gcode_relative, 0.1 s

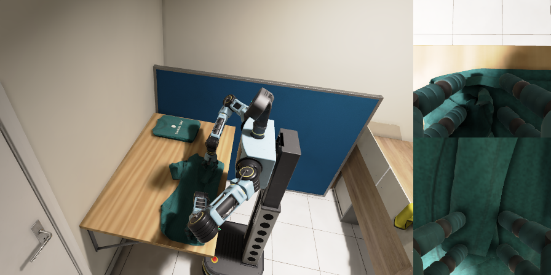R 283 -220 32, 0 0 -100, 100 0 0, 30, tips 18 -23 131, 19 23 131, -19 22 131, -19 -23 131. L 272 299 32, 0 42 -91, 100 -1 0, 31, tips 19 24 131, 19 -23 131, -19 -24 131, -19 23 131. Base. Camera 179 992 1259, 9 -78 -62, -98 -18 8

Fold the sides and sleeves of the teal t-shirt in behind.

T1 G91 G1 X0.0 Y0.0 Z0.0 A0.0 B0.0 C0.0 S22.5
T1 M100 (thumb) 0.0 2.8 0.0
T1 M100 (index) 0.0 -3.0 0.0
T1 M100 (middle) 0.0 -3.0 0.0
T1 M100 (ring) 0.0 3.0 0.0
T2 G91 G1 X0.0 Y0.0 Z0.0 A0.0 B0.0 C0.0 S22.8
T2 M100 (thumb) 0.0 -2.6 0.0
T2 M100 (index) 0.0 3.0 0.0
T2 M100 (middle) 0.0 3.0 0.0
T2 M100 (ring) 0.0 -3.0 0.0
